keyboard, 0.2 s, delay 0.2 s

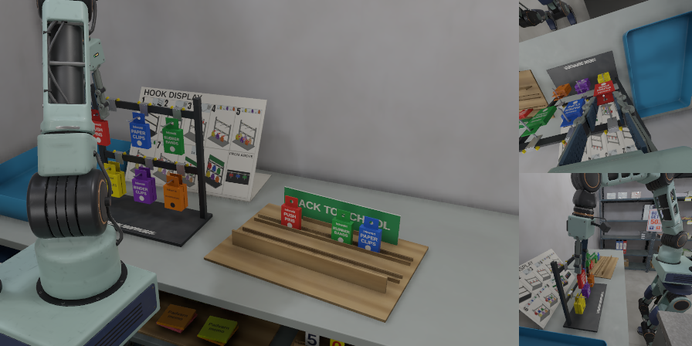R -424 468 1376, 7 98 17, -91 0 41, 34. Base. Camera 780, 0 43 90, 100 1 0

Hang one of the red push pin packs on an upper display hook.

> d6 f1 w14 x8
